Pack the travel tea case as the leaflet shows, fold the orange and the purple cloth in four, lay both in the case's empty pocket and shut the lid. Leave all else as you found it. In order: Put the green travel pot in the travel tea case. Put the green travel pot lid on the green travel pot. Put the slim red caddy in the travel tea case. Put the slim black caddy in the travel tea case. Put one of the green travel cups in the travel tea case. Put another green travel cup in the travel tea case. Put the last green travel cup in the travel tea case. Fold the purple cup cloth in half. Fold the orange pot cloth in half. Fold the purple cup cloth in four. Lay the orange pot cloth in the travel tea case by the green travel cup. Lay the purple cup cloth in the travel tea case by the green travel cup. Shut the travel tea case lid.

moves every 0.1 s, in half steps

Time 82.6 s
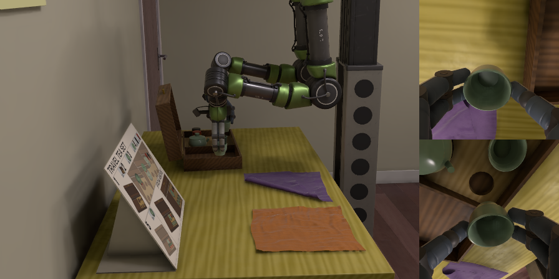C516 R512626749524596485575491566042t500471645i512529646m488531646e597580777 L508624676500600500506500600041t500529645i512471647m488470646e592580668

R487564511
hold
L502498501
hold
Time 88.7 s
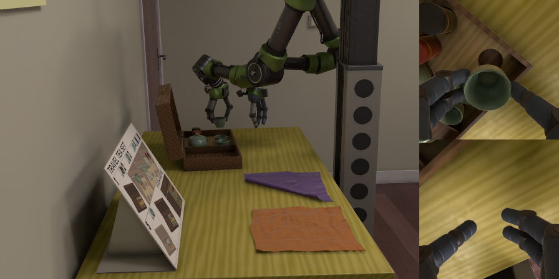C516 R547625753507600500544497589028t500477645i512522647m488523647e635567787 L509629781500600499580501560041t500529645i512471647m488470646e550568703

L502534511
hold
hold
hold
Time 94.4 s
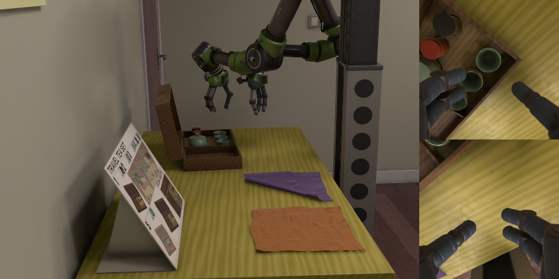C516 R547611752507600500544497589029t500476645i512522647m488523647e635556788 L509614782500600500580500560052t500535645i512466647m488466646e549556704

R501440498e500440500 L501438498e500440500
R501440498e500440500 L501440498e500440500
R501444498e500440500 L501444498e500440500
R502456497e500442500 L502456497e500442500
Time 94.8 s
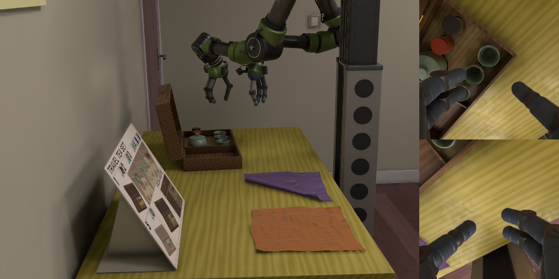C516 R547602752507600500545497589029t500476645i512522647m488523647e635547788 L509605782500600500580500560052t500535645i512466647m488466646e549547704

R502472497 L502472497
hold
hold
hold
hold
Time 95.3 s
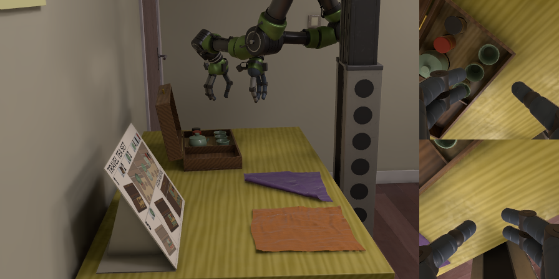C516 R547600752507600500545497589029t500476645i512522647m488523647e635542788 L509603782500600499580500560052t500535645i512466647m488466646e549542704

B499503501
B498509505
B496519510
B494530516
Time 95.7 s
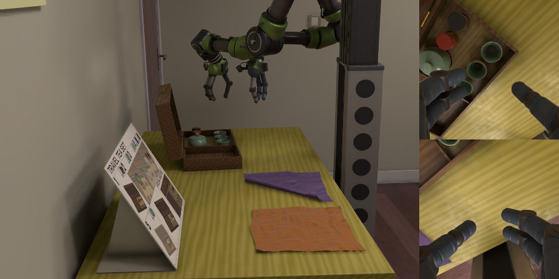C516 R547600749507600500543497590029t500476645i512522647m488523647e634542785 L509603778500600499579501561052t500535645i512466647m488466646e550542700

B492540520
B490548525
B488555529
B487561532
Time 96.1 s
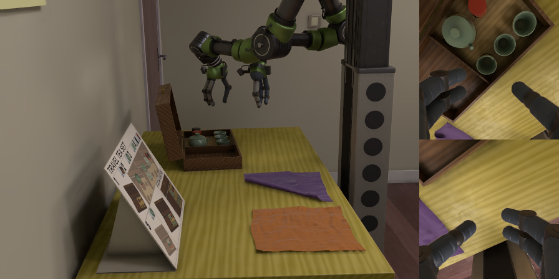C516 R548600725507600501537497593029t500476645i512522647m488523647e632542769 L508603751500600500575500566052t500535645i512466647m488466646e554542677

B486565534
B485568536
B484571538
B484572538
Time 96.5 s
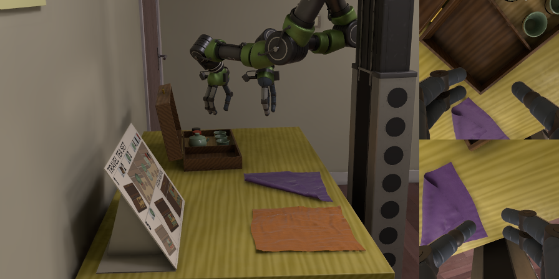C516 R552600691507600501528497596029t500476645i512522647m488523647e632541743 L510603714500600499568500573052t500535645i512466647m488466646e563542644

B484571537
B485568536
B486564534
B487559531
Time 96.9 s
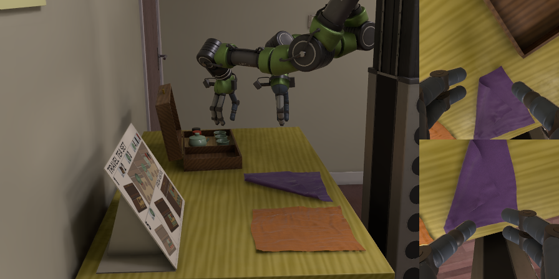C516 R561600657507600503517496598029t500476645i512522647m488523647e634541717 L516603675500600500560500580052t500535645i512466647m488466646e576542612

B488552528
B490545524
B493536519
B495527514
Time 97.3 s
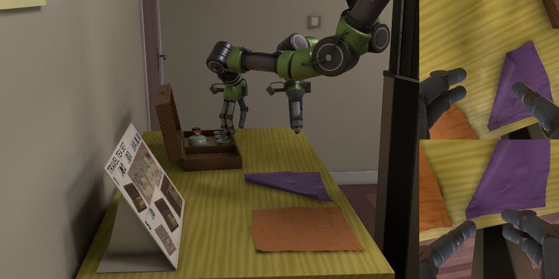C516 R568600635506600503510496599029t500476645i512522647m488523647e637542700 L522603649500600500554500584052t500535645i512466647m488466646e586542591

B497517509
L498500506
hold
hold
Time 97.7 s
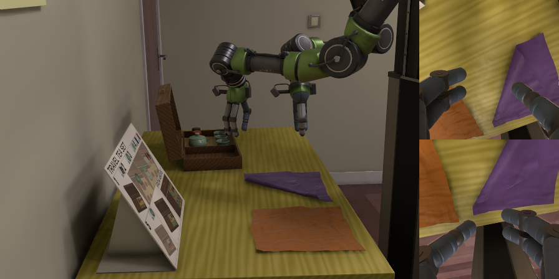C516 R570600630506600503509496600029t500476645i512522647m488523647e638542696 L524603644500600500553500585052t500535645i512466647m488466646e589542587

R494486525503502500500 L500500503t500492500i500508500m500508500 B500501500
R486470547506504499500 Lt500488500i500512500m500512500
R469448577513508499500 Lt500492500i500508500m500508500
R455434603520512497500 Lt500496499i500503499
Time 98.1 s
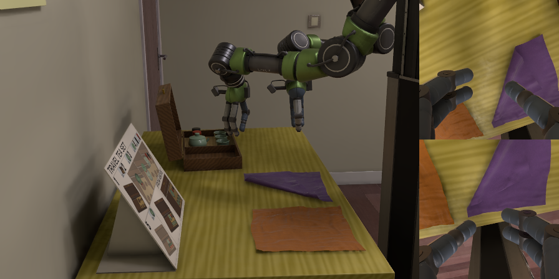C516 R568597636507600505511494599029t500476645i512522647m488523647e642541691 L523603644500600499553500585034t500526645i512475647m488475646e589542586

R434432625528512496500 Lt500498500i500503500m500503500
R419438639534512495500 Lt500497499i500503499
R409458646536510494500 L500500503t500492498i500507498m500506498
R402482649534508495500 Lt500500501i500501500m500501500
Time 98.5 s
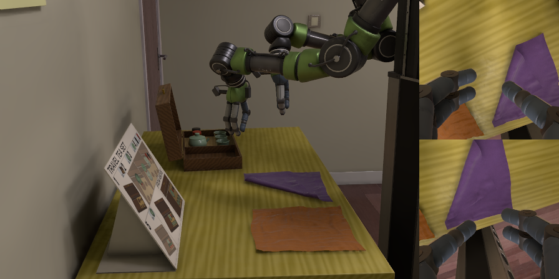C516 R557588655509598518516480597029t500476645i512522647m488523647e638546673 L524603644500600500553500585027t500522644i512478646m488478646e589542586

R408516648521506498500 Lt500496499i500503499m500504499
R415548646508502503500 Lt500502501i500499501m500499501
R421578640491498509500 Lt500497499i500501500m500502500
R424596633478496514500 L507500500t500502501i500499501m500498501
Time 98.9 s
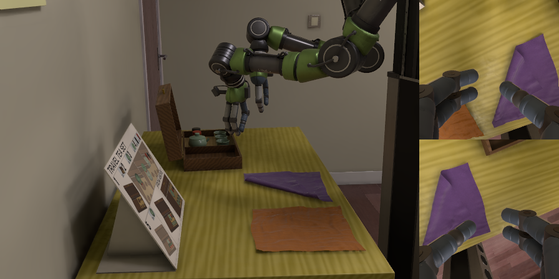C516 R543592677510596525518474595029t500476645i512522647m488523647e623552662 L523603644500600500553500585024t500521644i512479646m488480646e589542586

R417606618468494517500 L524506508
R410606600464494516500 L545514516
R413590576466494513500 L578528529500498500500
R425568552473496510500 L604540541
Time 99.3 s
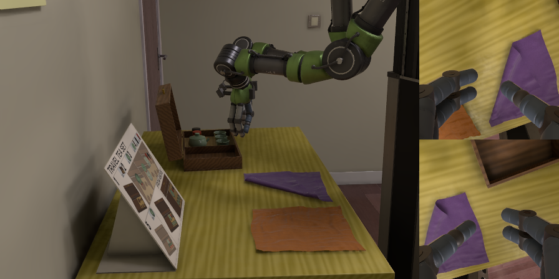C516 R529608693503600508517492598029t500476645i512522647m488523647e606555663 L528605646500600499553501585026t500522645i512479646m488479647e593544586

R452540529483498507500 L626554547500496500500
L637564550
L635578548500496500500
L626592544
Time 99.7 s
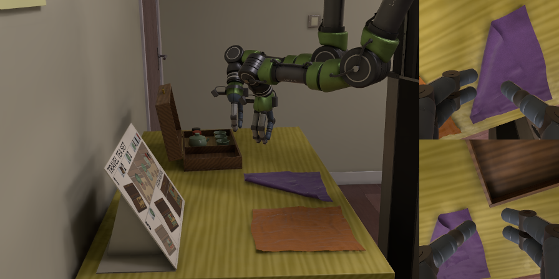C516 R523614697500600500516500599029t500476645i512522647m488523647e599555667 L547614654500600499551501586027t500522645i512479646m488479647e605549584

R500498500500500500500 L600610535501496498500
L574620527
L545610516
R501500498 L526590509
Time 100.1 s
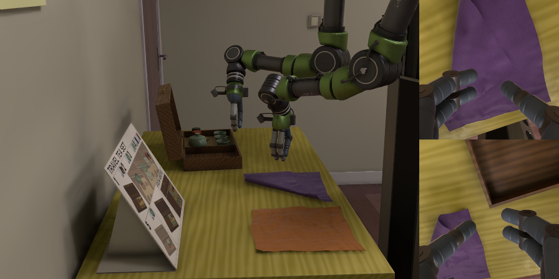C516 R523614697500600500516500599029t500476645i512522647m488523647e598555668 L560631659501600499550501587027t500522645i512479646m488479647e609550585

L513558502502500501500
hold
hold
hold
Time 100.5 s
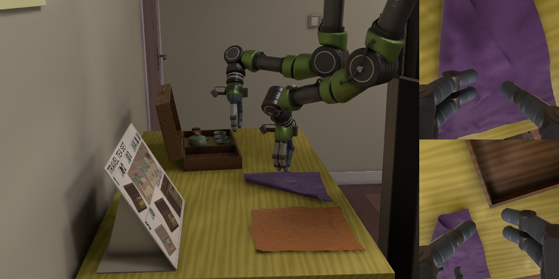C516 R523614697500600500516500599029t500476645i512522647m488523647e598555668 L562638659500600499550500587027t500522645i512479646m488479647e608549587

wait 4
L500498500
hold
hold
hold
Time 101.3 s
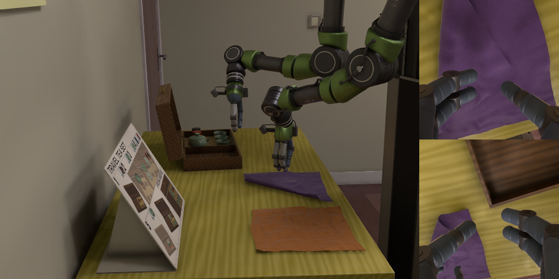C516 R523614697500600500516500599029t500476645i512522647m488523647e598555668 L561638659500600500550500587027t500522645i512479646m488479647e608549587

L504518498
L505536496
L505550496
L504554495
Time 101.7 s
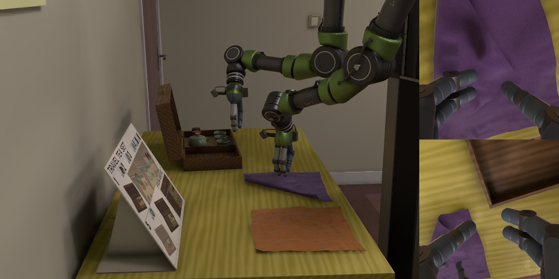C516 R523614697500600500516500599029t500476645i512522647m488523647e598555668 L562644659500600499550500587027t500522645i512479646m488479647e606548588

L502548497502500501500
L502538497
L502526497
hold
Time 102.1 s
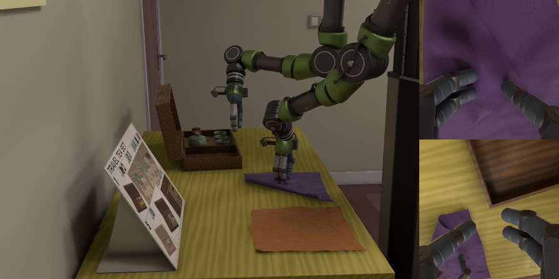C516 R523614697500600500516500599029t500476645i512522647m488523647e598555668 L562650659500600500550500587027t500522645i512479646m488479647e603546591

hold
hold
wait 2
Lt500496500i500504500m500505500
hold
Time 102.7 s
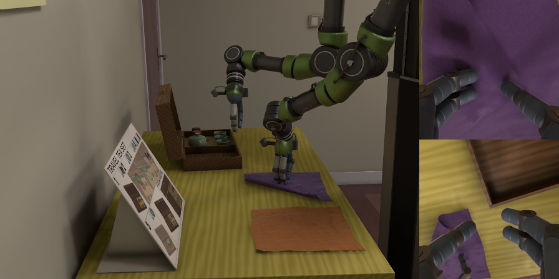C516 R523614697500600500516500599029t500476645i512522647m488523647e598555668 L562650659500600500550500587025t500522645i512479646m488479646e603546592

Li500504500
Lt500496500i500504500m500505500
Lt500496500i500504500m500504500
Lt500496500i500504500m500504500
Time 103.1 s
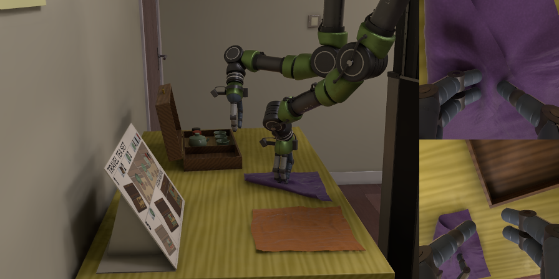C516 R523614697500600500516500599029t500476645i512522647m488523647e598555668 L561650659500600500550500587015t500517645i512484646m488485646e603546592

Lt500496500i500504500m500504500
Lt500496500i500504500m500504500
Lt500496500i500504500m500504500
Lt500496500i500504500m500504500
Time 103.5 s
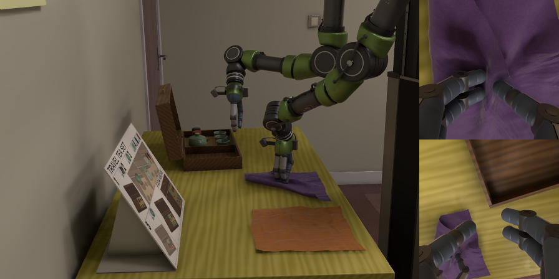C516 R523614697500600500516500599029t500476645i512522647m488523647e598555668 L561650659500600500550500587007t500512645i512488646m488489646e603546592

Lt500496500i500504500m500504500
Lt500496500i500504500m500504500
Lt500496500i500504500m500505500
Lt500496500i500505500m500505500
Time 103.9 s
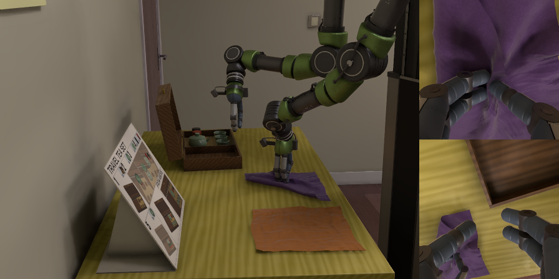C516 R523614697500600500516500599029t500476645i512522647m488523647e598555668 L561650659500600500550500587000t500509645i512493647m488492647e603546592

Lt500496500i500505500m500505500
Lt500500499i500506500m500506500
Lt500500499i500507499m500501499
Lt500493497i500506497m500506497
Lt500486494i500508495m500509495
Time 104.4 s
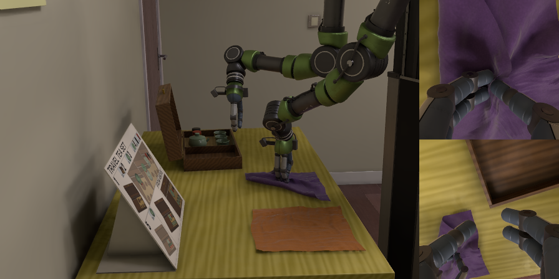C516 R523614697500600500516500599029t500476645i512522647m488523647e598555668 L561649659500600500550500587000t500509646i512496647m488494647e603546592

Lt500482492i500511494m500513494
hold
hold
L504492495
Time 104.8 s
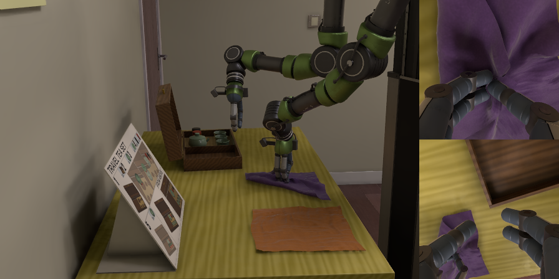C516 R523614697500600500516500599029t500476645i512522647m488523647e598555668 L561650659500600500550500587000t500507645i512495647m488495647e603546592

L502476494
L497460488
L488452482
L488458479
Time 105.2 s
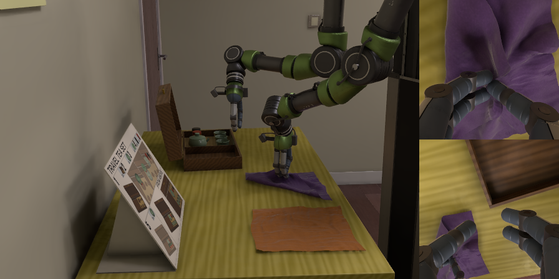C516 R523614697500600500516500599029t500476645i512522647m488523647e598555668 L561644657500600500550500587000t500507645i512495647m488495647e605548588

hold
L497486490
hold
hold
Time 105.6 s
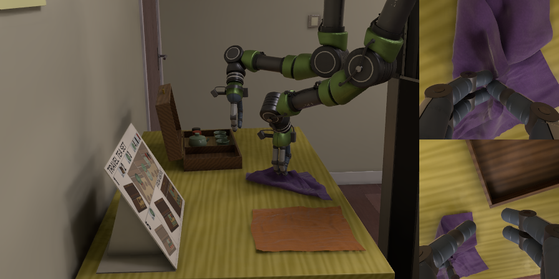C516 R523614697500600500516500599029t500476645i512522647m488523647e598555668 L559642656500600500550500587000t500507645i512495647m488495647e607549586

hold
hold
R531504495t500505500i500494500m500495500
R560510492
